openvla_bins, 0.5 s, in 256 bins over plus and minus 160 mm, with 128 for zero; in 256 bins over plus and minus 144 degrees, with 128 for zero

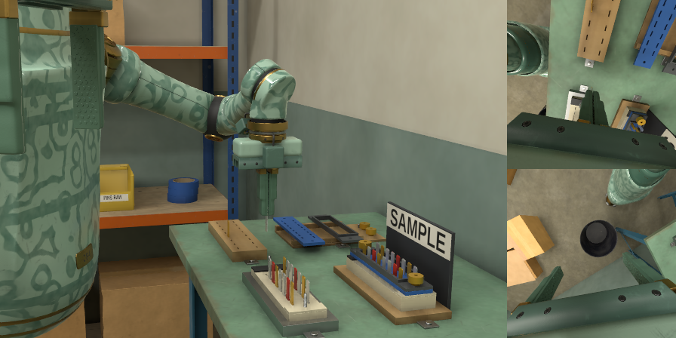R -130 -31 420, -1 98 18, 14 -18 97, 110. L 23 67 1124, -1 98 19, 96 -4 26, 0. Base. Camera 384, 1 -98 -18

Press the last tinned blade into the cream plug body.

128 128 128 128 128 128 255 144 154 67 128 128 128 0 128 128 128
